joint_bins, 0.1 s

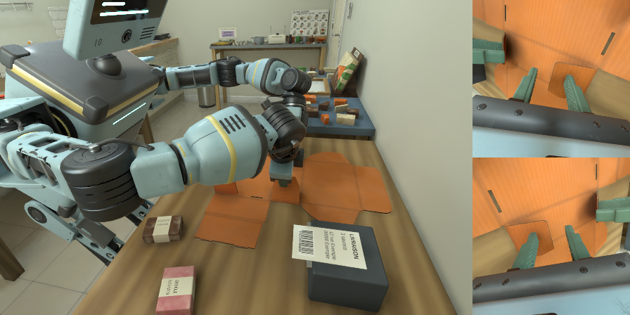R joints 130 27 -93 71 117 -68 43, 644 -74 56, 4 53 -85, 4 85 53, 45. L joints 128 21 -91 62 118 -72 35, 652 53 55, -2 -53 -85, 5 85 -53, 45. Torso joints 284. Base. Camera 660 -635 438, -21 83 -51, 97 22 -5

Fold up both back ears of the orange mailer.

127 126 127 127 127 128 129 104 127 126 127 127 127 128 129 104 128 128 128 128
